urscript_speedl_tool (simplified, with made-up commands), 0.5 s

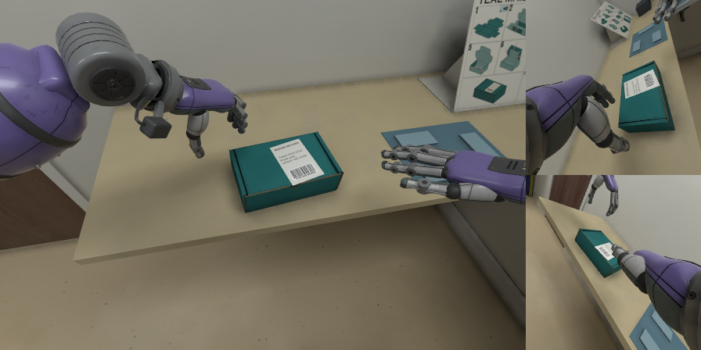R 274 356 220, -12 98 12, -69 -17 70, 29, tips 55 104 74, 26 141 100, 5 153 102, -18 144 98. L -77 320 340, 1 99 13, -75 9 -66, 74, tips 15 -2 124, 21 -91 126, 4 -91 125, -12 -92 122. Base. Head -3 52. Camera 1246, 0 78 62, 100 0 0

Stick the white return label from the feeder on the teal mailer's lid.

right: speedl(in_tool([0.000, 0.000, 0.000, 0.00, 0.00, 0.00]), a=5)
right: rq_move(180)
right: set_thumb([0.000, 0.000, 0.000])
right: set_index([0.000, 0.000, 0.000])
right: set_middle([0.000, 0.000, 0.000])
right: set_ring([0.000, 0.000, 0.000])
left: speedl(in_tool([-0.010, 0.032, -0.023, 0.01, 0.00, -0.09]), a=5)
left: rq_move(21)
left: set_thumb([0.000, 0.015, 0.000])
left: set_index([0.000, -0.014, 0.000])
left: set_middle([0.000, -0.017, 0.000])
left: set_ring([0.000, -0.017, 0.000])
set_base([0.000, 0.000, 0.000])
set_head([0.00, 0.00])
